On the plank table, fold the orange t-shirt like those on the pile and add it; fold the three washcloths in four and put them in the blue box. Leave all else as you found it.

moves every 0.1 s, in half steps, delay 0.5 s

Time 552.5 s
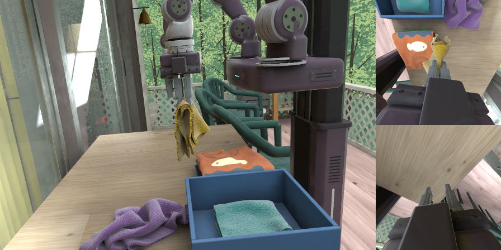C515 R483552554500600500424500565035e506429551 L498537426500600498400501510010e531420438

L520502460500466500500
L521502459500466500500
L519502458500466500500
L519502458500466500500
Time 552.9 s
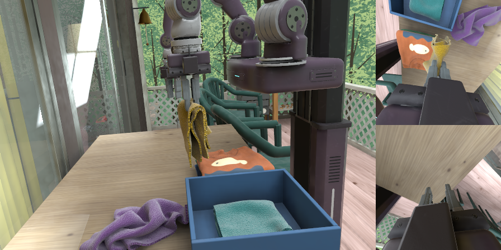C515 R483552554500600500424500565035e506429551 L502537417501600499401500485010e533420433

L519502458499466498500
L520502460499466498500
L520500460500466500500
L519500458500466500500
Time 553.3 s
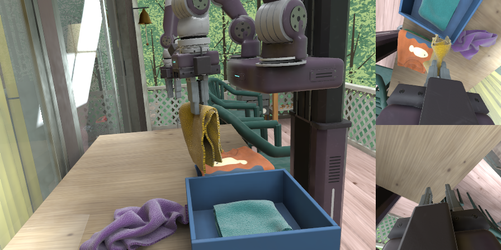C515 R483552554500600500424500565035e506429551 L506537408500600500408500461010e535420429

L520502460500466500500
L516504464500466500500
L514504470501466497500
L514502473501466497500
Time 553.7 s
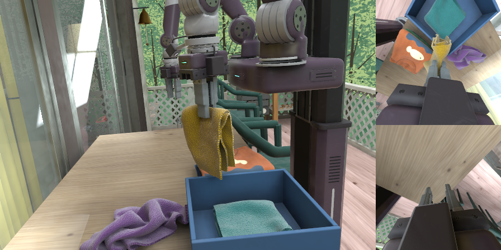C515 R483552554500600500424500565035e506429550 L510537399500600500421500439010e537421424

L514502473502464499500
L514504473502464499500
L514504473502464499500
L512504474502466499500
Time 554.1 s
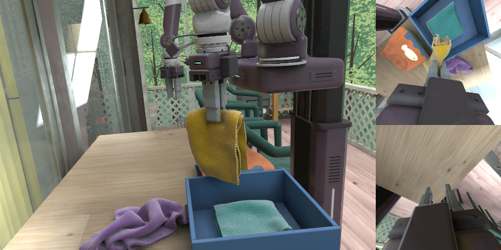C515 R483552554500600500424500565035e506429551 L514537391499600501439501421010e539422419

L512502474502466499500
L514504473501464497500
L514504473501464497500
L515504474502466499500
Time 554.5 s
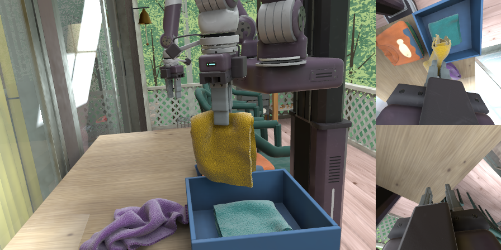C515 R483552554500600500424500565035e506429550 L517538384500600503462503408010e540424415

L512502474500468500500
L509502485500480500500
hold
hold
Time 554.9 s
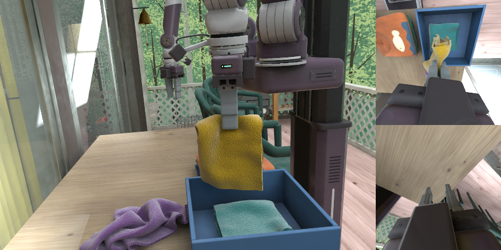C515 R483552554500600500424500565035e506429550 L519538378500600505487505401010e541425411

hold
L500500500500498500500
hold
hold
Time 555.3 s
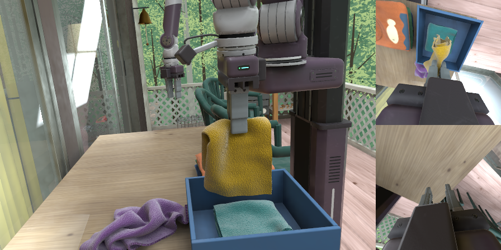C515 R483552554500600500424500565035e506429550 L522539373499600506508506400010e542427407

hold
hold
hold
hold
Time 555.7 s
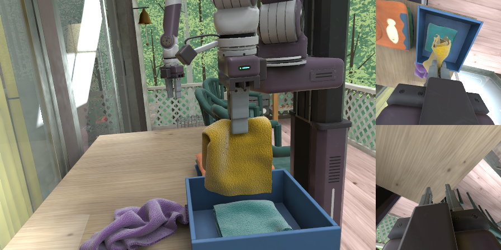C515 R483552554500600500424500565035e506429550 L522538373499600506508506401010e542427407

hold
hold
hold
hold
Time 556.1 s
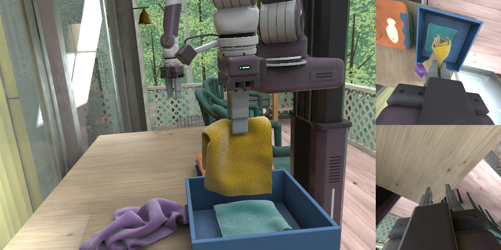C515 R483552554500600500424500565035e506429550 L522538373499600506508506401010e542427407

hold
hold
hold
hold
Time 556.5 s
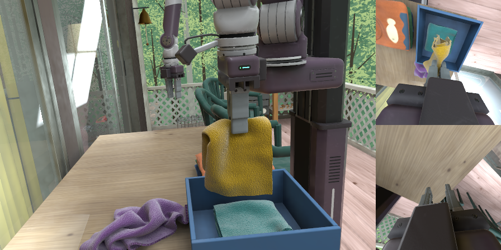C515 R483552554500600500424500565035e506429550 L522538373499600506508506401010e542427407

hold
L500520504
L501540509
L501548509
